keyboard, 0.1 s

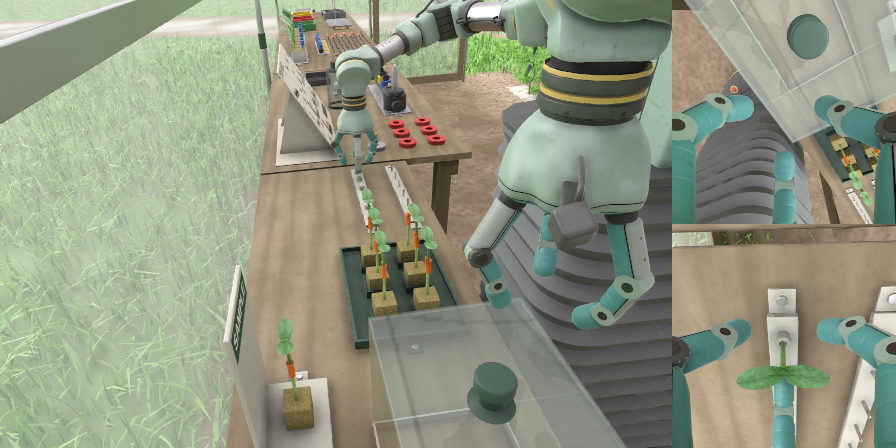R 21 495 1077, 0 100 0, 90 0 -44, 58, tips 0 -37 146, 32 19 147, -32 18 146. L 153 249 276, 0 100 0, -100 0 -9, 54, tips 0 35 147, 30 -18 147, -31 -17 147. Base. Camera 539, -4 54 84, 100 7 0

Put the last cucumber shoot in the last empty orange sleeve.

R> a1 f1 s1
